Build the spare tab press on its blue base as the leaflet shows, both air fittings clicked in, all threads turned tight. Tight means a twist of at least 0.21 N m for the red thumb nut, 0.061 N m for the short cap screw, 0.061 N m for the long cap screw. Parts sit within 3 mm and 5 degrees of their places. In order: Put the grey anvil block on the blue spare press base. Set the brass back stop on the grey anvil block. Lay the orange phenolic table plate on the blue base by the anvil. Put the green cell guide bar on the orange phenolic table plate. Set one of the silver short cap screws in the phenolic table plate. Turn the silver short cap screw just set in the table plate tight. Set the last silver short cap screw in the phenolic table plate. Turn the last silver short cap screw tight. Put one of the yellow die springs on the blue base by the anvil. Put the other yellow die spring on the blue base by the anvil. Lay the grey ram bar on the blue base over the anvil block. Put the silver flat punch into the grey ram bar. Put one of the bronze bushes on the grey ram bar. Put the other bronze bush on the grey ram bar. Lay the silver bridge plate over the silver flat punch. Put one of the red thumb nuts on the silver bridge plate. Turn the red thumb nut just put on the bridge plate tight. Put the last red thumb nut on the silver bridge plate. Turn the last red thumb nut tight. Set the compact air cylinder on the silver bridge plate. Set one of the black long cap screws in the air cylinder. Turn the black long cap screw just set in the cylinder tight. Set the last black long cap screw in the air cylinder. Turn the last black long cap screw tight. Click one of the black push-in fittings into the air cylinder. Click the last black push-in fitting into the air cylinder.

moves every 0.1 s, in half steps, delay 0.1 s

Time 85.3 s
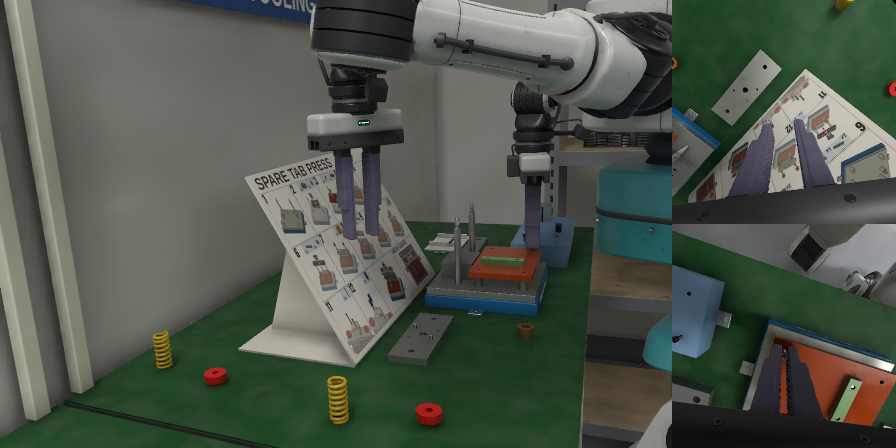C512 R587574513501600501475502403007e636487565 L506550457500600500410500455026e507484382

R500508500
R500506498
R500504498498500500500
R500500500500500500500
hold
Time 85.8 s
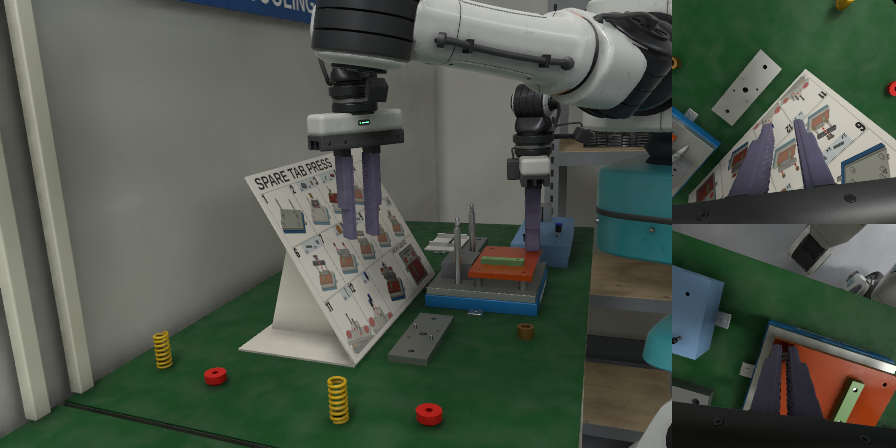C512 R587575514501600502475502403007e636488565 L506550457500600500410500455026e507484382

hold
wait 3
R500500498498506500500
R498500498498544500500
R498500498498586502500
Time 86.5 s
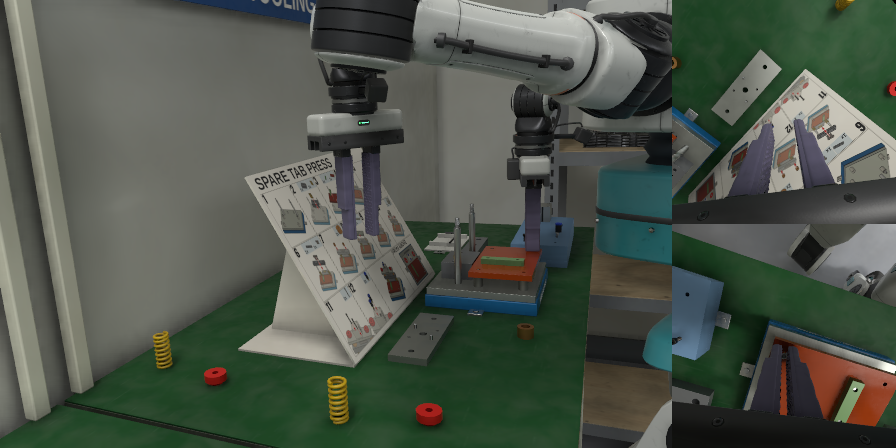C512 R587575514501600501473502404007e636488565 L506550457500600500410500455026e507484382

R498500498500604502500
R498500498500608502500
R498500498500608504500e502496500
R498500498500608504500
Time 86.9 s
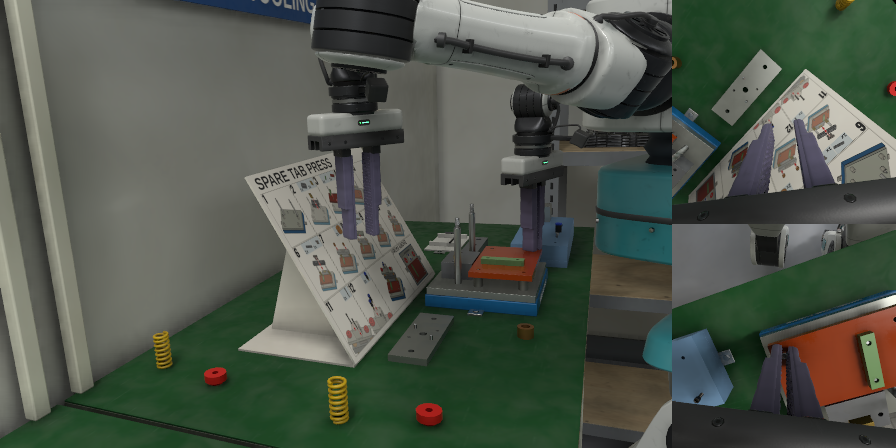C512 R587575514501600501416501445007e637490566 L506550457500600500410500455026e507484382

R498500498500608502500
R498500498498608502500
R498500498500608504500
R496500498500608504500
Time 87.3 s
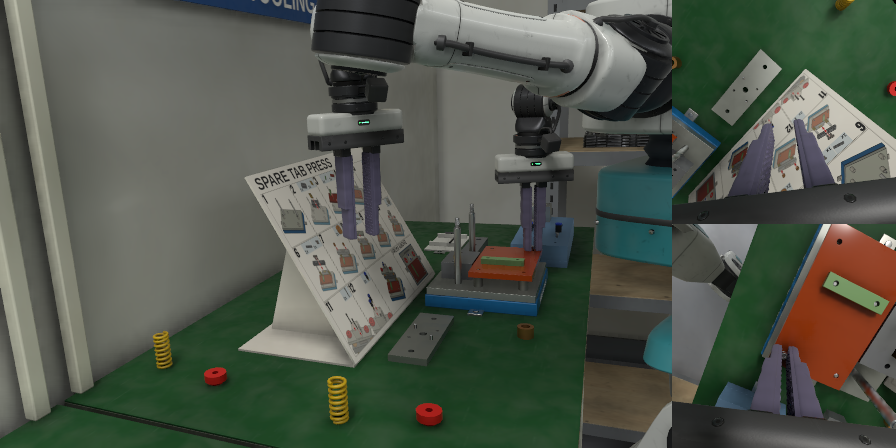C512 R587575514501600501403500523007e637490566 L506550457500600500410500455026e507484382

R496500498500608502500
R496500498500608502500e498500500
R496500498500608504500
R496502498500608504500
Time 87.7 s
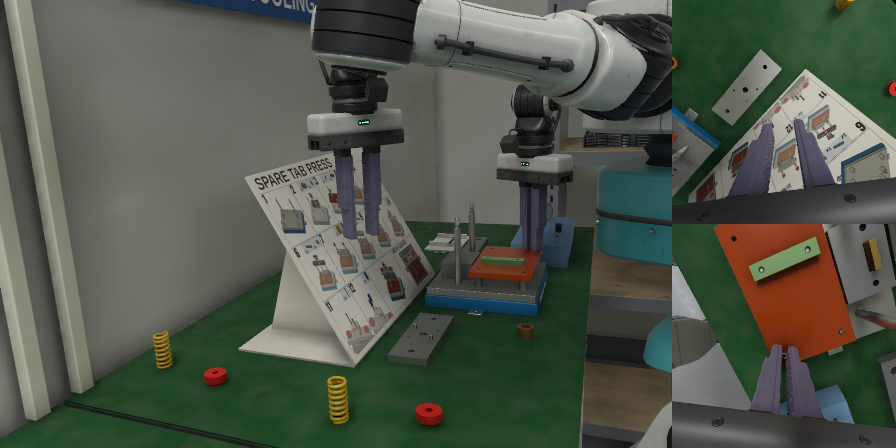C512 R587575514501600502450499587007e637491566 L506550457500600500410500455026e507484382

R496502498500608504500
R496502498500608502500e498500498
R496502498500608502500
R496502498500608502500
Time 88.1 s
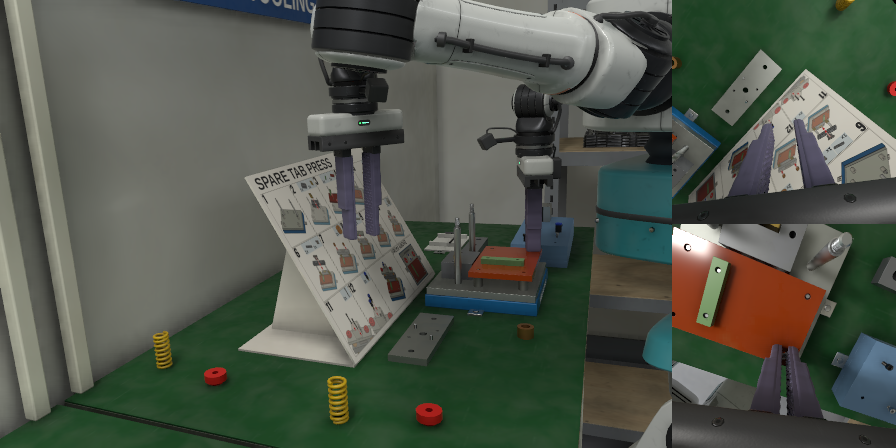C512 R587575513501600501529498596007e637491566 L506550457500600500410500455026e507484382

R496502498500608502500
R496502498500608502500
R496502498500608502500
R498502498500608502500
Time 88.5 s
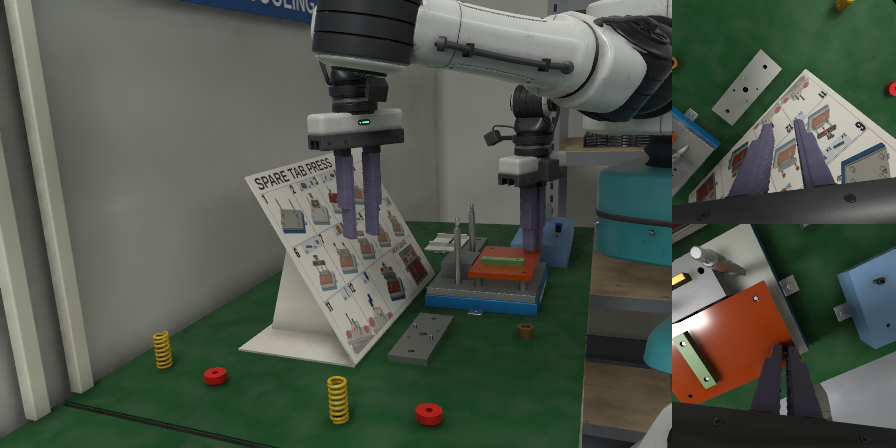C512 R587575513502600501590498544007e637492566 L506550457500600500410500455026e507484382

R498502498500608502500e502500502
R498502498500602502500
R498502498500564502500
hold
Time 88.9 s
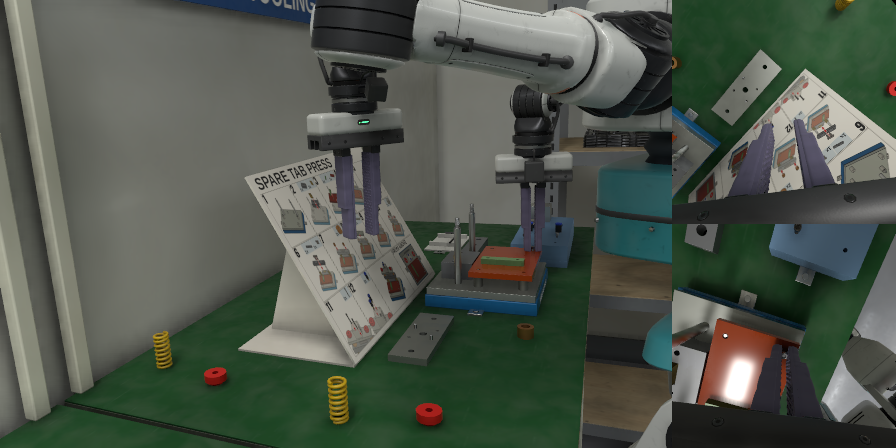C512 R587575513501600501594499467007e637493566 L506550457500600500410500455026e507483382

hold
R498502498498500500500
hold
hold
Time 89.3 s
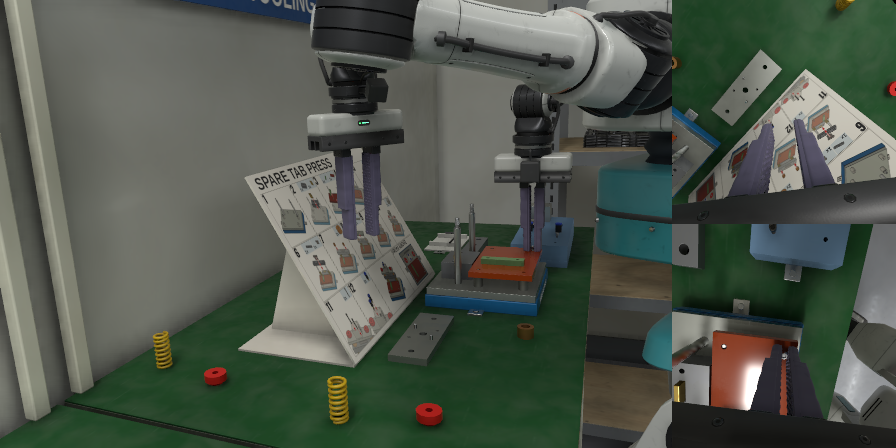C512 R587575513501600500590499457007e637493566 L506550457500600500410500455026e507483382

R500500500500500500500
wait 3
R500500500500500500510
R500500500500500500508
hold
hold
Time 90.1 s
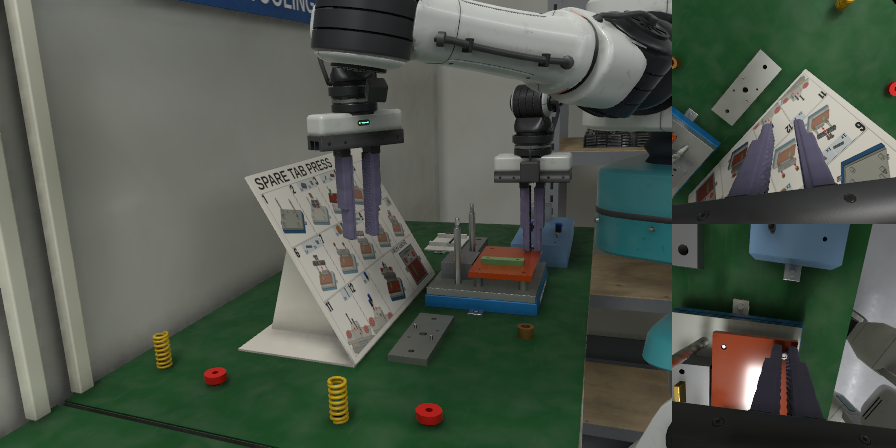C512 R587575513501600500590499457007e637493566 L506550457500600500410500455026e507483382

hold
hold
R500500500500496500500
R498500500498462500500
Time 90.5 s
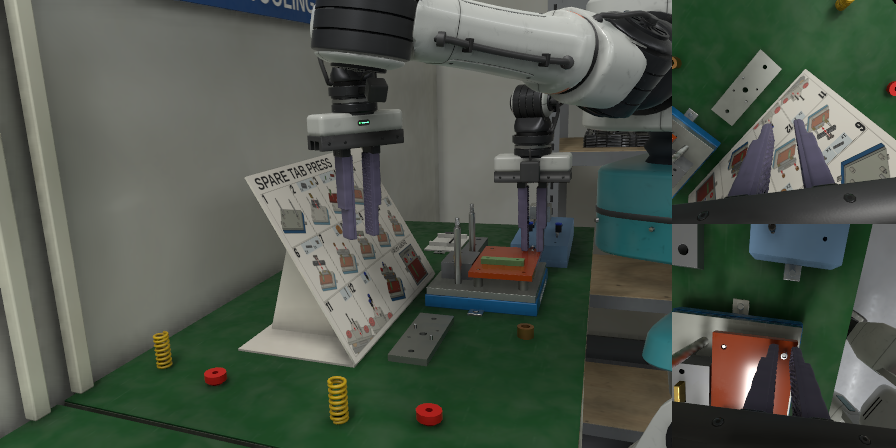C512 R587575513501600500591499458015e637493566 L506550457500600500410500455026e507483382

R498500500498420500500
R500502500498396500500
R500500498500392500500
R500500500500392500500e496492498
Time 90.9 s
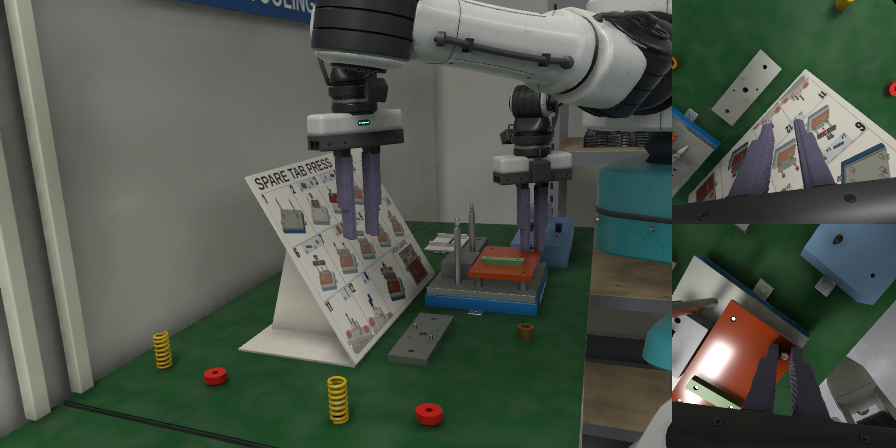C512 R587575513501600500599499517015e637494566 L506550457500600500410500455026e507483382

R500500500498390500500
R500500500498390500500
R500500500498392500500
R500500500498392500500
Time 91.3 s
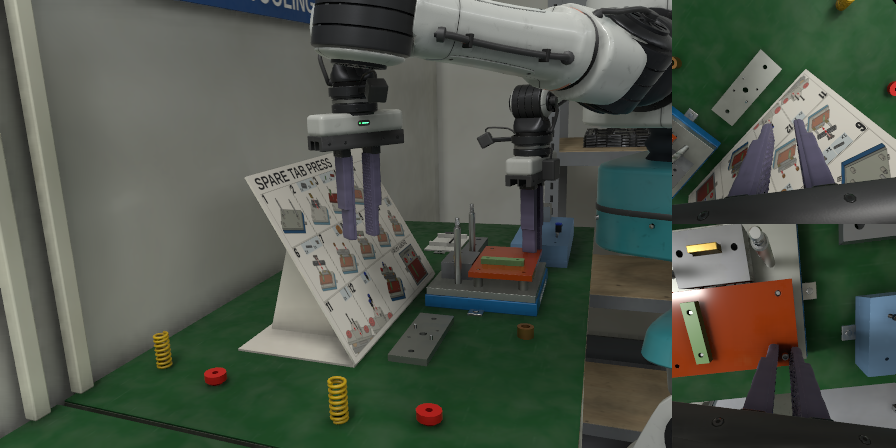C512 R587575513501600500555499584015e637493566 L506550457500600500410500455026e507483382

R500500500498390500500
R500500500500390500500e500490500
R500500500500392500500
R500498500498392500500
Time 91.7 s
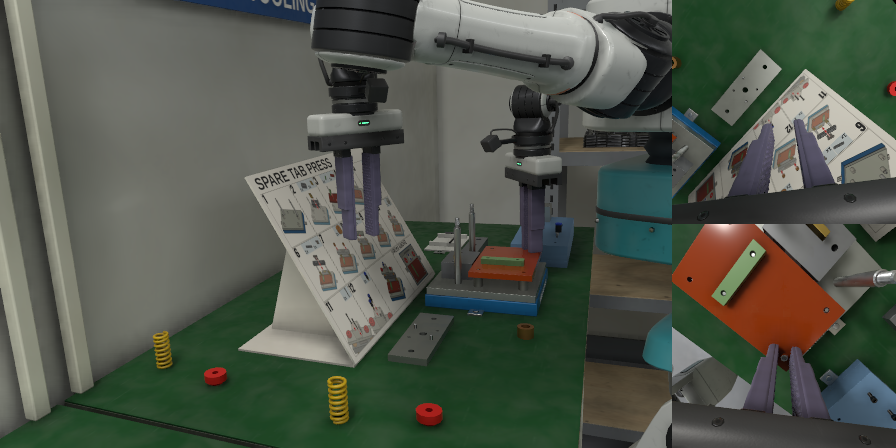C512 R587575513501600501475500597015e637492566 L506550457500600500410500455026e507484382

R500500500498390500500
R500502500498390500500e500496500
R500500500500392500500
R500500500500392500500
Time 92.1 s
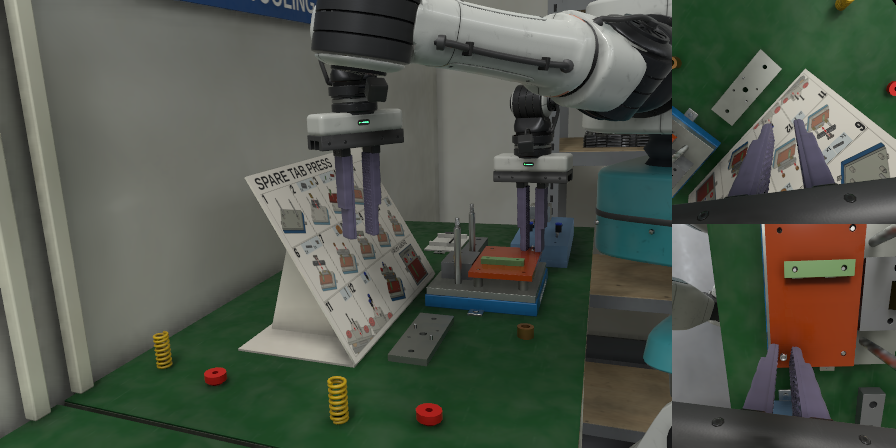C512 R587575513501600500412501548015e637491566 L506550457500600500410500455026e507484382

R500500500500390500500
R500500500498392500500e502492500
R500500500498392500500
R500500500500390500500
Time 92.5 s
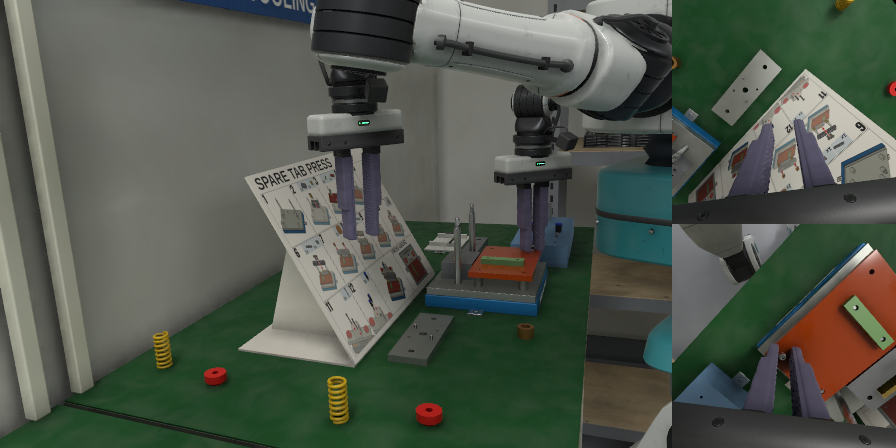C512 R587575513500600500405500468015e637490566 L506550457500600500410500455026e507484382

R500498500500390500500
R500500500500392500500
R500500500500392500500e498490498
R500500500500392500500
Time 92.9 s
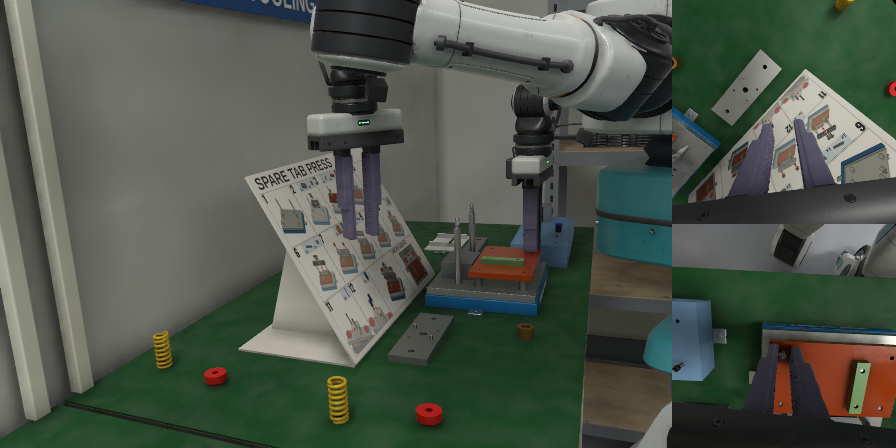C512 R587575513500600500459500409015e637490566 L506550457500600500410500455026e507484382

R500500500500392500500
R500500500500390500500
R498498500500394502500
R500500500500428500500
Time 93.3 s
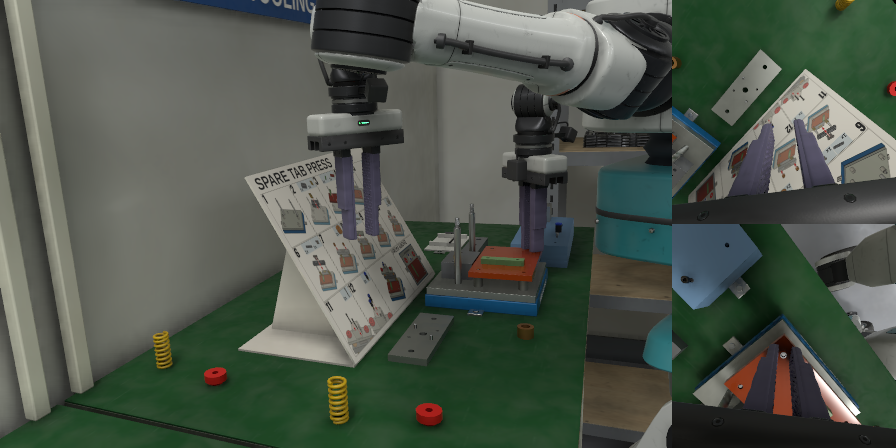C512 R587575513500600500540500408015e637489566 L506550457500600500410500455026e507484382

R500500500500472500500
hold
hold
R500500500500500500485
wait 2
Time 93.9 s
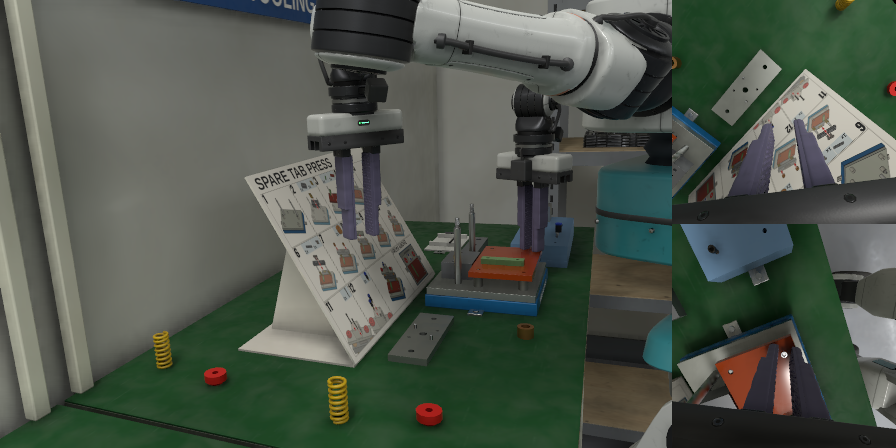C512 R587575513500600500559500419015e637489566 L506550457500600500410500455026e507484382

hold
R500500500500504500500
R500500500500538500500
R500500500500580500500e498494498
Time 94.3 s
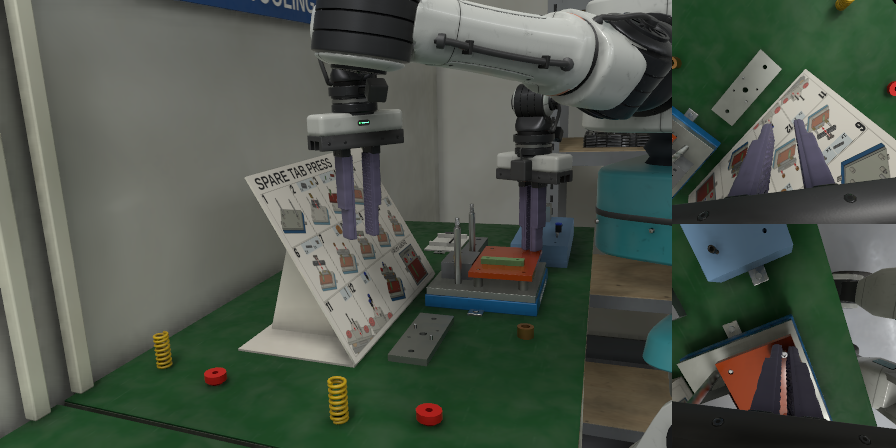C512 R587575513500600500558500419007e637489566 L506550457500600500410500455026e507484382

R500500500500602500500
R502500500500608498500
R502500498500610498500
R502500498500610498500
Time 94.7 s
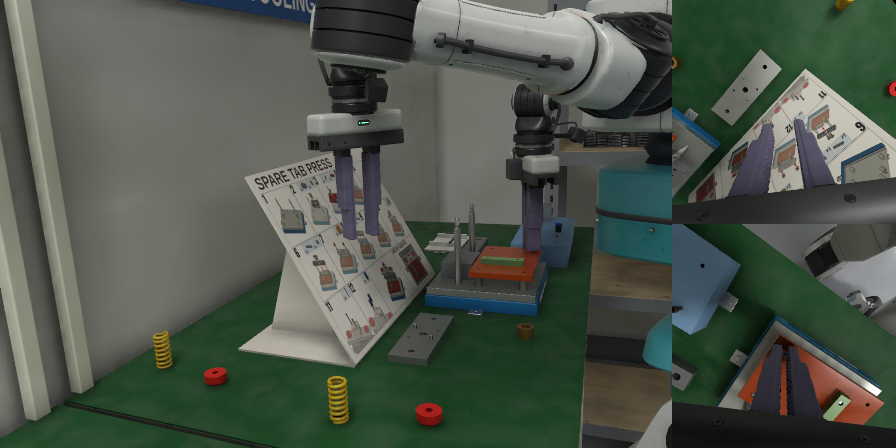C512 R586575514500600500492500400007e637489566 L506550457500600500410500455026e507484382

R502500496498608500500
R502500496498608500500e502502502
R502500496498610500500
R499500494498610500500
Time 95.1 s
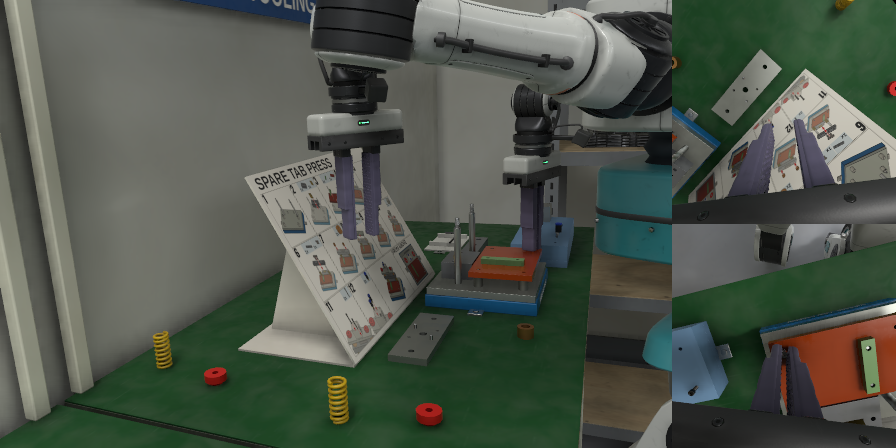C512 R587575514500600501421500438007e637490566 L506550457500600500410500455026e507483382

R499500494498608500500e502502502
R499500494498608500500
R497500494498608500500
R497500494498610502500
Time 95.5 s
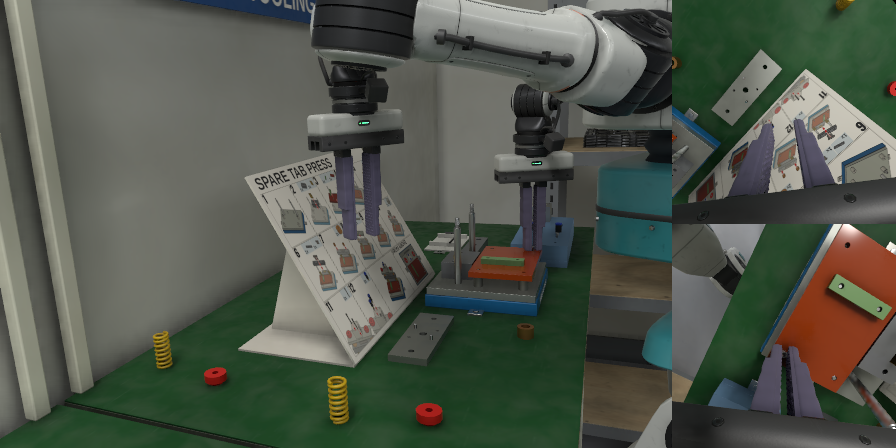C512 R587575514501600501401501517007e637490566 L506550457500600500410500455026e507483382

R495500495498610502500e502500500
R495500495498608502500
R493500495498608502500
R493500495498610502500
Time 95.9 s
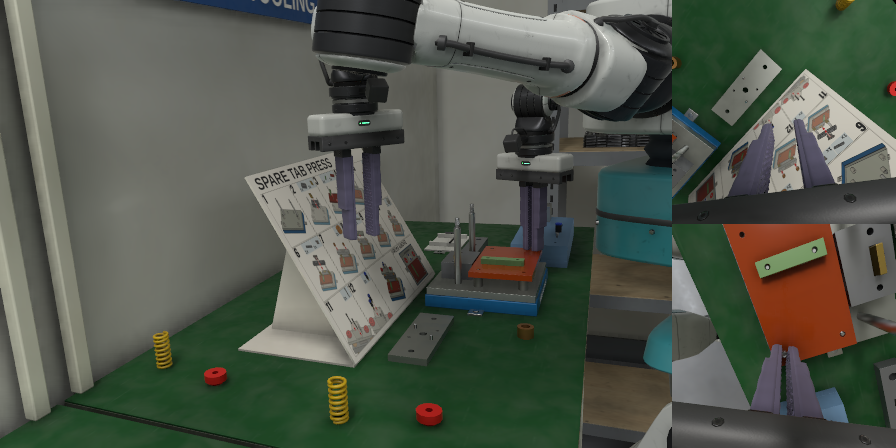C512 R587575514501600500445500584007e638491566 L506550457500600500410500455026e507484382

R494500497498610502500
R494500497500608502500
R492500499500608502500e498500500
R492500499500610502500e500496502
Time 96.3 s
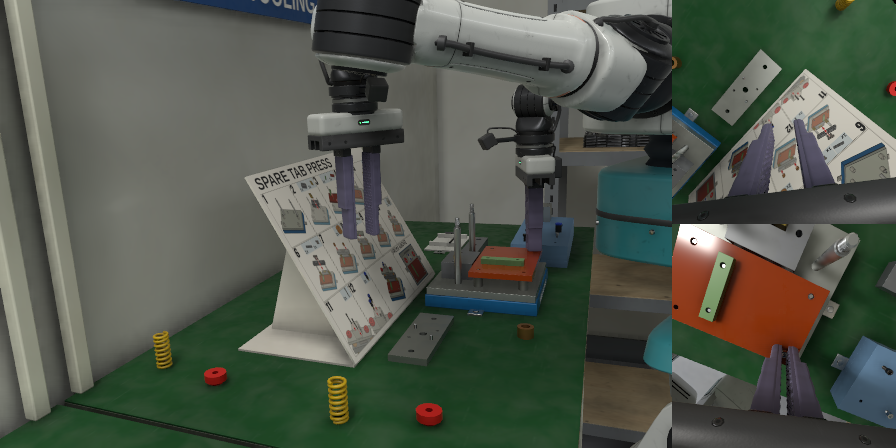C512 R587575513501600500525500597007e638492566 L506550457500600500410500455026e507484382

R494500499500610502500
R494500501500610502500
R494500501502610502500
R494500503502608502500
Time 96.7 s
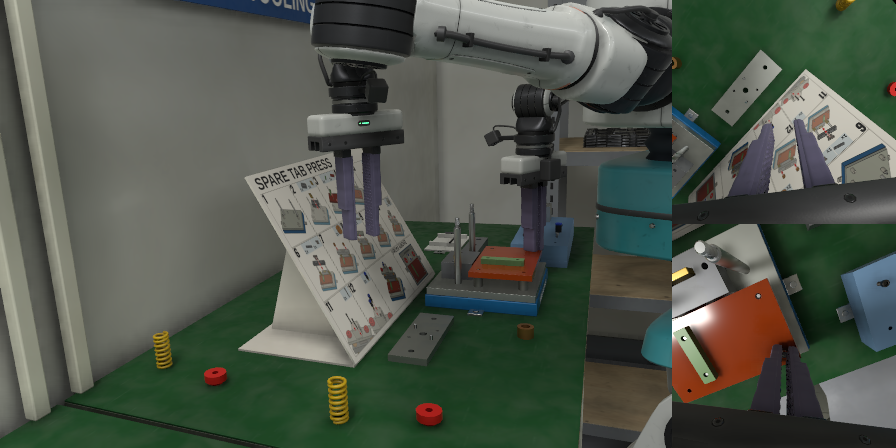C512 R587575513500600499588500547007e638493567 L506550457500600500410500455026e507483382

R496500502502608502500e500502500
R496500502500606502500
R498500502500572500500
R498500502500530500500
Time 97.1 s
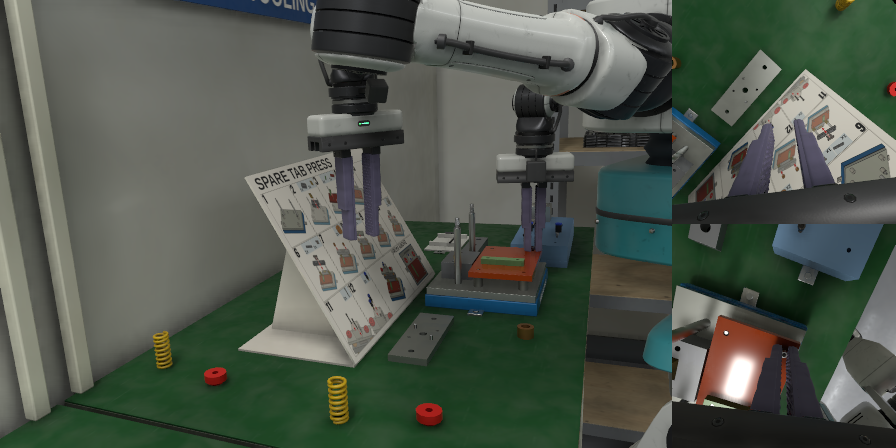C512 R587575513500600500595500468007e638494567 L506550457500600500410500455026e507484382

hold
hold
R498500502502500500510
R498500502502500500508
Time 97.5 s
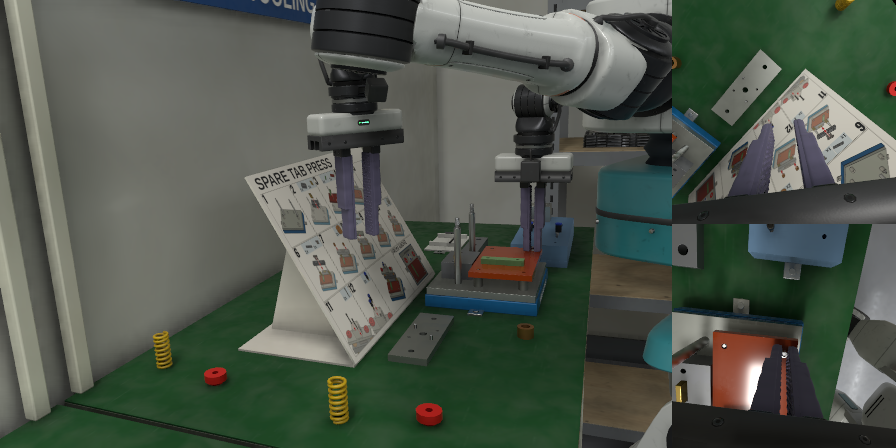C512 R587575513500600500590500456007e638495567 L506550457500600500410500455026e507484382

hold
hold
R500500500500496500500
R502498500500462500500
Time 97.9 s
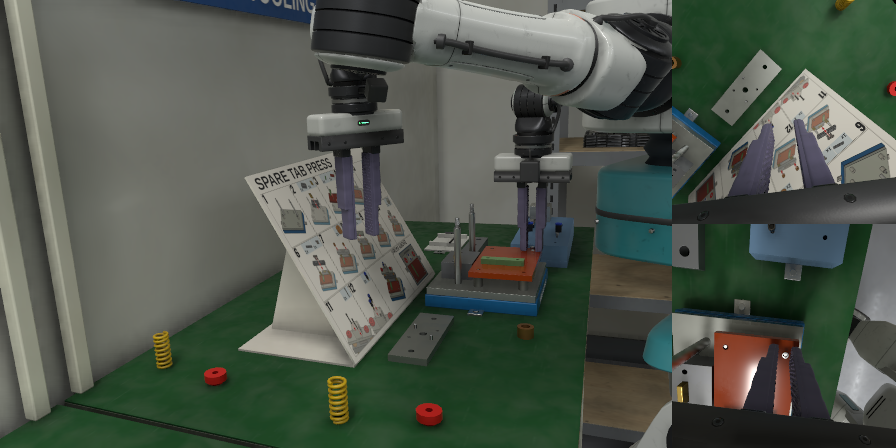C512 R586575513500600501590500456015e638494566 L506550457500600500410500455026e507484382

R500498500500418500500e500492500
R500500500500396500500
R500502500500392500500
R500500498500390500500
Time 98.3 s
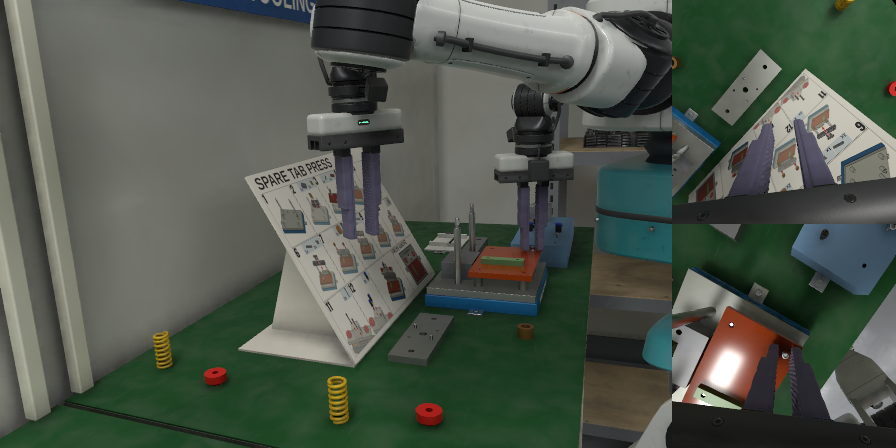C512 R587575513500600501600500505015e638493566 L506550457500600500410500455026e507483382

R500498500500390500500e500490500
R500498500498390500500
R500500500498390500500
R500502500500392500500
